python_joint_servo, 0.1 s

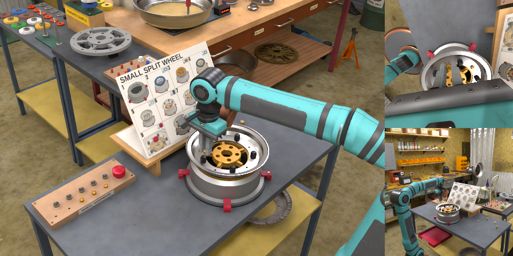R joints -31 -13 104 0 88 101, 456 238 173, 0 1 -100, 94 34 0, 13. Base. Camera -378 736 986, 70 -38 -60, -46 -89 2
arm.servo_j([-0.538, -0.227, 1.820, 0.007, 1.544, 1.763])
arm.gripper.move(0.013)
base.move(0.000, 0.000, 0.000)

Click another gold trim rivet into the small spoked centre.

arm.servo_j([-0.489, -0.266, 1.925, 0.000, 1.484, 1.730])
arm.gripper.move(0.009)
